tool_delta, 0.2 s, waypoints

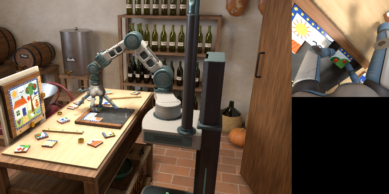R -303 653 1539, 0 100 0, 25 0 97, 49, tips 0 -33 157, 124 0 137, 0 35 157, -126 0 136. Base. Camera 1510, 0 35 94, 100 0 0

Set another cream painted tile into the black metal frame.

R500500500500500500486t500506498i501500499m500488496r499500499 B500500500
